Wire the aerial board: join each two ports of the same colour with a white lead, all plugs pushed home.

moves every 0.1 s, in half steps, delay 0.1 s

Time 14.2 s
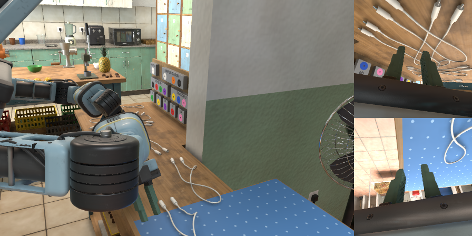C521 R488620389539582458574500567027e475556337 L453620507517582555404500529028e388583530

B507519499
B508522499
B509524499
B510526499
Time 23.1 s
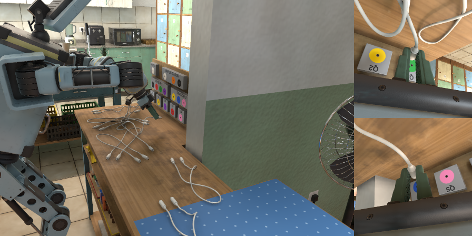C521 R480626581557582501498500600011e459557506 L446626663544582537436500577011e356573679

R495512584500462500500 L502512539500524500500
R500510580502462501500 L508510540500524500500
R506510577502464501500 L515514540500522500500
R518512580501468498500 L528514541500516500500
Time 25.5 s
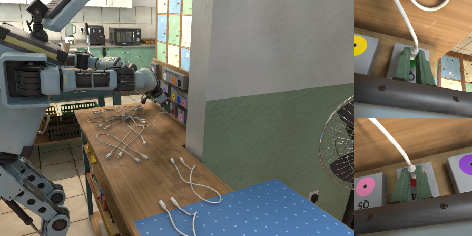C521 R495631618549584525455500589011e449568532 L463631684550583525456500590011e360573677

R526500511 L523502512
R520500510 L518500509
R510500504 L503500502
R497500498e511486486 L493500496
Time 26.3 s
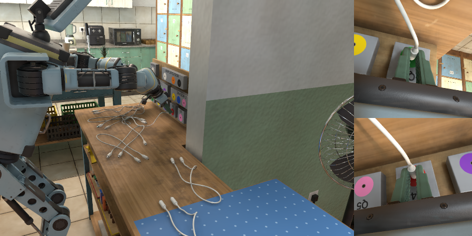C521 R496632619550583526455499589011e450567532 L464631684551582525456500590011e359574678

hold
L495498497499500502500
hold
R499496497 L498498499
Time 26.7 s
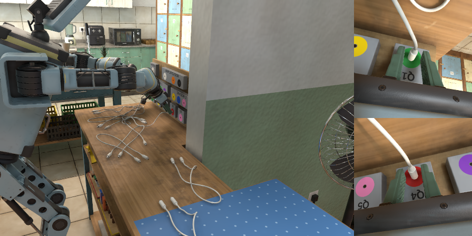C521 R495632618549583526455499589027e450567532 L463631684551582525456500590028e359574678

R489482488500498500500 L491486492
R478464479500496500500 L485472483500502500500
R472460466500484500500 L482464465500510500500
R472466454500470500500 L483466452500518500500
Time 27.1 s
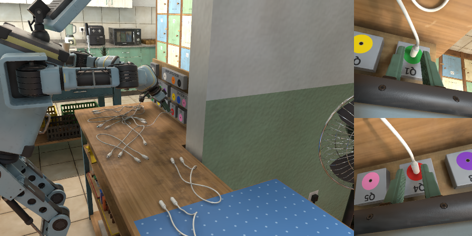C521 R492626615549583527452499588027e452563528 L460627681551582524458500591028e357572679

R479476442501464498500 L488474448500524500500
R484482436500464500500e526476405 L493482446500528500500e489486507
R488490429500462500500e520480400 L496488443500530500500
R490492421500462500500e515486394 L498490440500528500500
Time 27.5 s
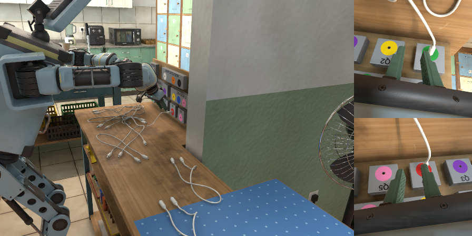C521 R488621602541583539431500573027e459558509 L458622670555582514475500597028e353570681

R496498408500464500500e507492387 L500492436500528500500
R502498402500464500500 L502494433500528500500
R506500400500466500500 L505498432500528500500
R507504398500468500500 L503502431500528500500
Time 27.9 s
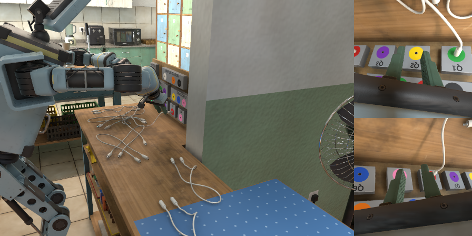C521 R487620582529582549414500551027e461556484 L458620656557582503496500600028e354569681

R510506398500468500500 L504502429500528500500
R511506399500470500500e473506408 L504504429500528500500
R513508400500470500500e469506414 L506508430500528500500e524502489
R514508398500470500500e466512422 L505508432500528500500e524500489
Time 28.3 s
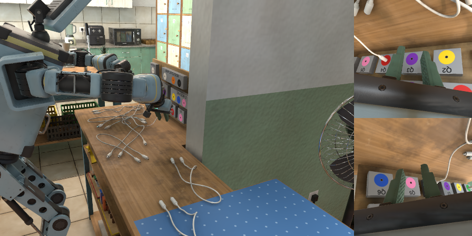C521 R489622560517582555405500530027e456557462 L459621640556582490518499598028e357570679

R517510397500472500500 L507508432498528499500e526502485
R517514397500472500500 L505514435500528500500
R518512400500470500500 L506514438500528500500
R519518398498470499500 L504518441499528502500
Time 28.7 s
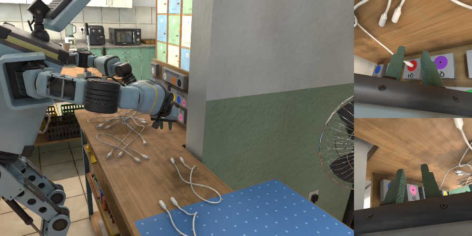C521 R493624538505582557400499510027e448560446 L460623626553582479538499593028e363570676

R520518400499468497500 L503516446500528500500
R519520401501468498500 L504518448498526499500
R519524401500470500500 L504526448498526499500
R521530407500476500500e496508495 L505532451500524500500
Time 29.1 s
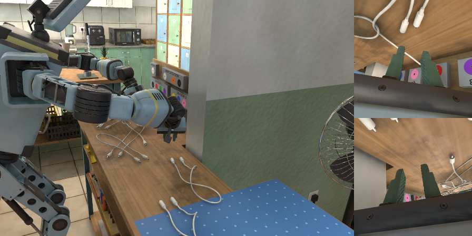C521 R497628516492582557401500487027e443564438 L461628613548582468556500583028e368574672

R517534431 L503536464500514500500
R512532458498496499500 L503536480
R504522482 L501522494
R500506496
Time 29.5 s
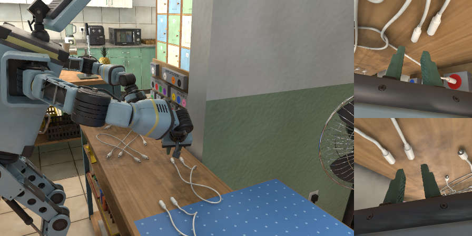C521 R500635502487582556402500478027e442567437 L461635607545582464563500578028e372578668

hold
hold
R502518501500498500500 L496516500500504500494e500500500
R503534499500496500500 L494532499500506500500
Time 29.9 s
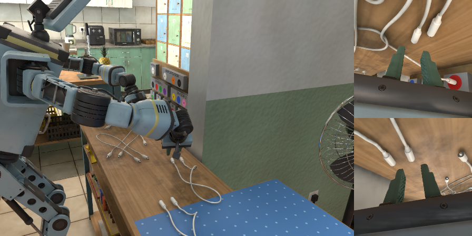C521 R500635502487582556402500478027e442567437 L461635607545582463563500577027e372579668

R502538501 L497536498
R502530501 L498532499
R500520500 L500520500
R500512500500500500472 L500512500500500500478
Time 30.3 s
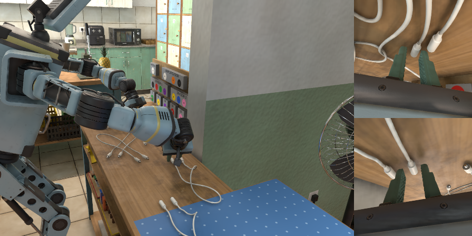C521 R501643502486582556403500476027e443570440 L460643607544582462565500576022e372581667

R500506500 L503504502
L504504505
hold
hold
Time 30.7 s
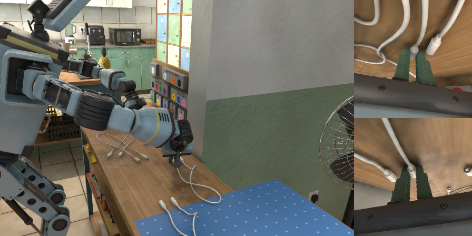C521 R501644502486582556403500476011e443570440 L461643607544582462565500576012e372582667

hold
R499476502 L504482505
R499452509500502500500 L505460510502498501500
R497436524500514500500 L513440520500490500500
R494440536500526500500 L518440532500480500500
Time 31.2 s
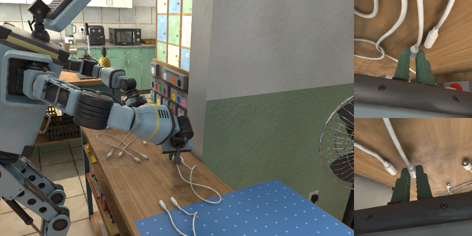C521 R501639503487582556403500477011e442569439 L462639608544582463565500576012e372580668

R495452542500534500500e487474483 L522448540500474500500
R497466546502536501500 L523464543500470500500
R496476552502536501500 L521474546500468500500
R494484555502536501500 L517482548500468500500e497484508
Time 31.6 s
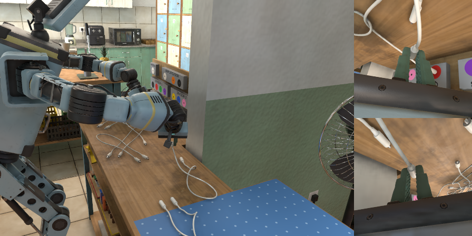C521 R500628512500582558400500500011e440563435 L466628616550582471550500587012e372574669

R493486560500538500500 L513484551501468498500e495484508
R492490561500538500500 L509490550501468498500e493490507
R493494564502538501500 L505492548500468500500
R495500565502538501500 L500500549500468500500
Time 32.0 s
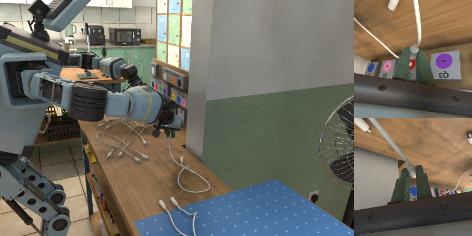C521 R498625525516582555404500528011e441562436 L469625626556581484527500596012e370572671

R498502567500538500500e531486541 L496500547500468500500
R498504567500538500500 L491504544500470500500
R501506567500538500500 L487504544500470500500
R502508565501538503500 L483506542500468500500
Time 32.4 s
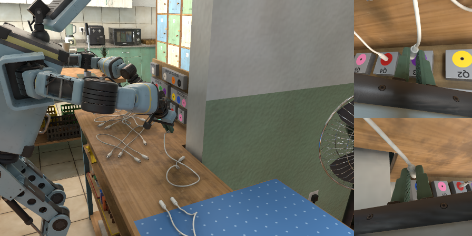C521 R497625539531582549415500553011e447560445 L469625637558582498504500600012e368572673

R505508564502538501500 L484508537500468500500
R508510562500538500500 L482510536500468500500
R513510558500538500500 L482510533500468500500e492500505
R517510556500536500500e526506582 L484512533500468500500
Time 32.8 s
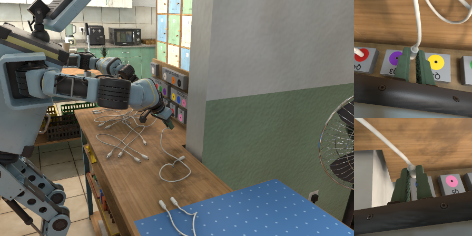C521 R498627553543582539433500575011e455562460 L465626645557582512480500598012e365573674

R528514560500534500500e524506590 L492514535502470501500
R541514563500528500500 L502516539500474500500
R545512552500516500500 L517514534500484500500
R542506535 L528508527
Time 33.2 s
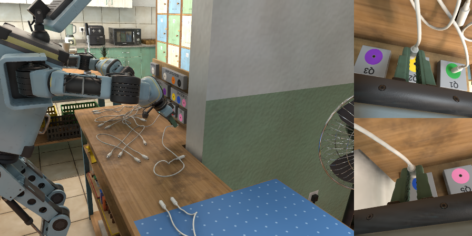C521 R504630566551582527454500589011e460564479 L463630653553582524458500591012e365574674

R523504517 L520504513
R507502504
hold
L500500500
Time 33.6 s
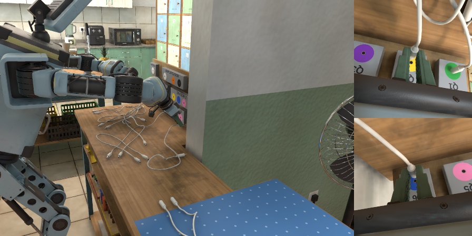C521 R510631571552582526456500590011e461565485 L467631657552582525456500590012e368575672

R503500499 L503502502
R512502500 L510502511
R521502501499500502500 L516502520
R521500504 L517500518
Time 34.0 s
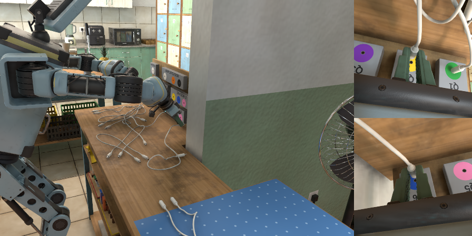C521 R511631571552582526456500590011e461565486 L468631658552582525456500590012e368575672

R517500506 L517500511
R515500507 L516500505
R515500507 L514500504
R514498508 L515500507
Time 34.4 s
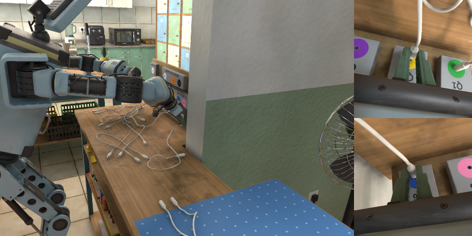C521 R515632572551582525456500590011e461566488 L472631660552582525456500590012e370575671

R516500508e499496516 L516500508e513492491
R518500509 L518500509
R520500510 L521500511
R523500512 L524500510
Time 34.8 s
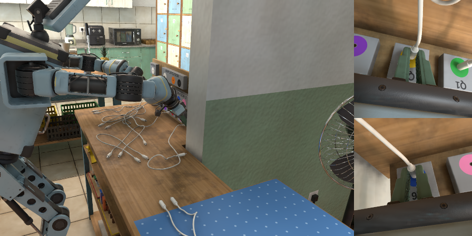C521 R517631574550583525456500590011e461566491 L474631661551582525456500590012e373574669

R526500511 L524500510
L522500509
R516500508 L518500509
R505500503 L508500503
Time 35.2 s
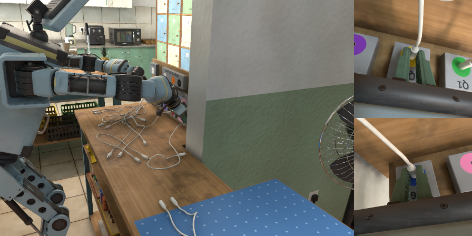C521 R518631574550583524456500590011e461566493 L475631662550583525456499590012e374575668

R495500497 L497500498
R493500496 L495500497
R493498496 L495498497
hold
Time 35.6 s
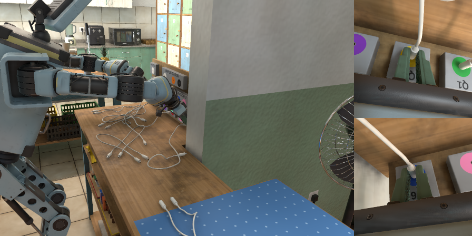C521 R518632574551582525456500590011e461566491 L475631662552582525456500590012e372575669

hold
R493498496500502500516 L495498497499500502516
hold
R493498496499500502500
hold
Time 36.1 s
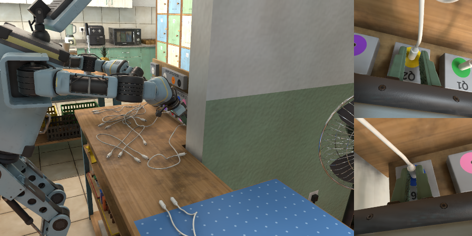C521 R518632574552582526456500590011e461566491 L474631662551582525456500590028e372575669

hold
hold
hold
L502502501
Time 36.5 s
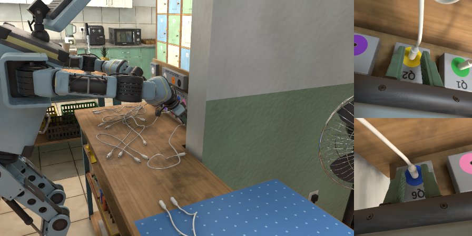C521 R517631573551582525456500590027e461566490 L474631661552582525456500590028e372575669

R493492500 L494492494
R479472496 L482476479500502500500
R460452496e500468477 L475462456500508500500
R442438499e500460477 L474462429500520500500
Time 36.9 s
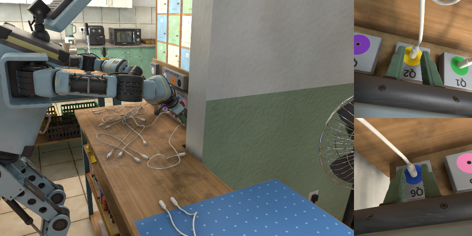C521 R515629573551582525456500590027e461565489 L473629660552582525457500590028e371574670

R429434500e499460476 L474468410500530500500e492482509
R427432497e497462475 L477476401500534500500e498486503
R430432484e494462468 L483482395500534500500e508492495
R434436466e491464454 L484488393500534500500e515496491
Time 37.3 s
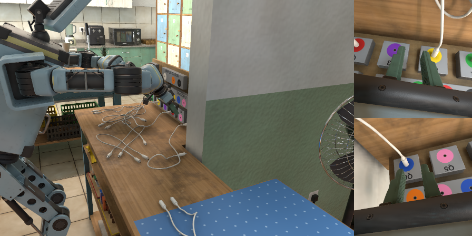C521 R501615573552582525456500590027e461556483 L467621642556582515475500597028e369570672

R446440447e486468439 L485490392500532500500e521496485
R459446430e481476425 L485492392500530500500e526498481
R475454416e474482413 L486494390500528500500e532500475
R487464407e468490407 L487498393499528502500e534502472
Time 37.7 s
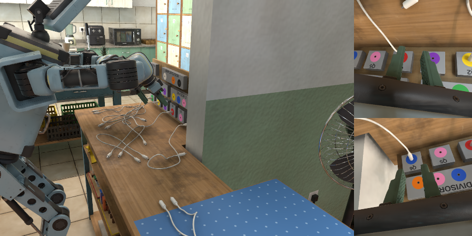C521 R489601562552582525456500590027e458549471 L463619618558582501499499600028e374569669

R496468415e466496415 L490496392499528502500e538502465
R499478433500500500500e470500434 L488498391500528500500e538502462
R502490459 L487500393500528500500e541500457
R502496485 L489500394500528500500
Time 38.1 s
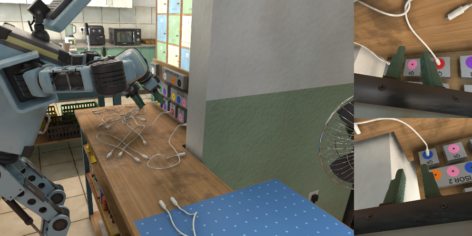C521 R488595544552582526456500590027e451548453 L460619594556582489520499598028e382570662

R501500498 L490502392500528500500
L488502391498528499500
L487504393497530501500
L489504394500530500500e536498442
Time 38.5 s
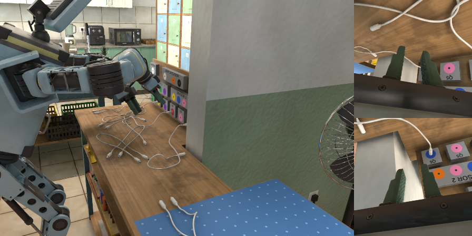C521 R488594542552582525456500590027e450548451 L457619571553582477540499591028e391571651

L490504392500532500500
L490506392500534500500
L488510395500534500500
L487510400500536500500
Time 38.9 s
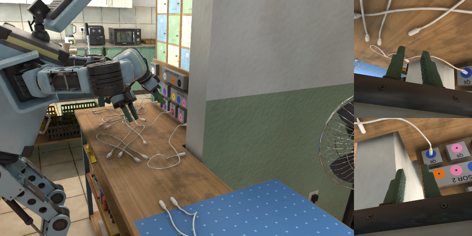C521 R488594542552582525456500590027e450548451 L455620547545582465561500579028e398572637

L488512414500528500500e518504441
L493516436500514500500e513506449
L497514460498506499500e507508469
L498508485
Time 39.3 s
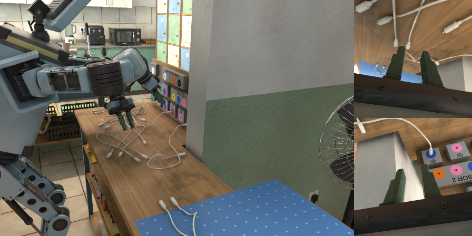C521 R488594542552582525456500590027e450548451 L453623529538582457575499566028e402573624

L501502498500500500500
R500498500
L500500500
hold
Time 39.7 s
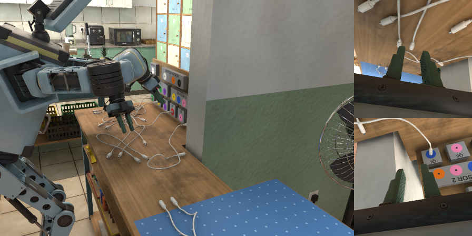C521 R488594542552582525456500590027e450548451 L452624527537582457576500565028e403574622

hold
B500496500
B500489500
B500482500
B501476501
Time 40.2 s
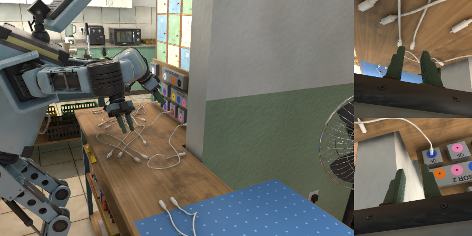C521 R488594541552582525456500590027e451548450 L453624525538582456576500565028e404574621

B501471501
L500500500 B501468501
B501468501
B501469501
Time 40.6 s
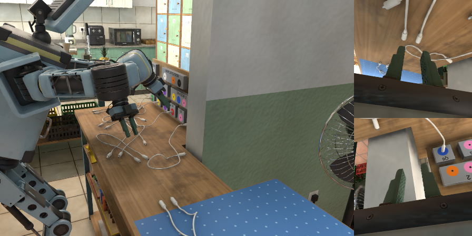C521 R494594530552582525456500590027e457548439 L459624515538582457576500565028e409574610

B500471500
B500475500
B500481500
B500488500
